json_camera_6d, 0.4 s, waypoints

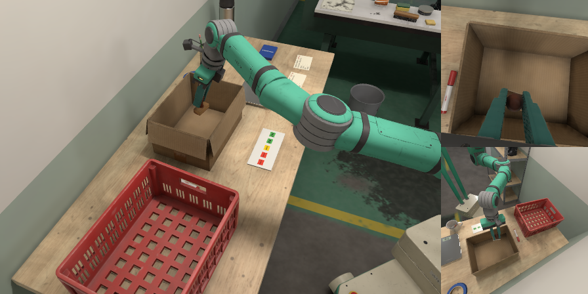R -70 -157 1175, -26 56 79, 43 -66 62, 25. Camera 953, 0 -69 -72
{"arm": {"position": [-0.070, -0.157, 1.175], "rotation": [-0.864, -0.498, 0.067, 0.429, -0.661, 0.616], "gripper": 0.025}}

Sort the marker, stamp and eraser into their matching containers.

{"arm": {"position": [-0.104, -0.115, 1.259], "rotation": [-0.863, -0.503, 0.055, 0.423, -0.659, 0.622], "gripper": 0.000}}
